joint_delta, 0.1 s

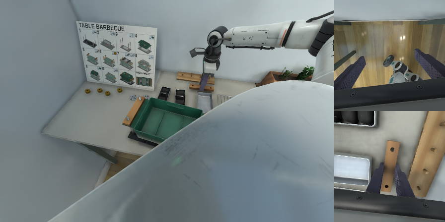R joints 105 78 -122 93 -88 73 -31, 415 -493 824, 0 0 -100, 70 -72 0, 27. L joints 137 -12 111 116 49 67 -36, 301 470 1014, 0 0 -100, 77 -64 0, 128. Torso joints 336. Base. Head -36 55. Camera 129 -43 1294, 46 -34 -82, -59 -81 0

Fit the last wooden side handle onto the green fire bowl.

R544516537514505581499475 B500500500 E501500
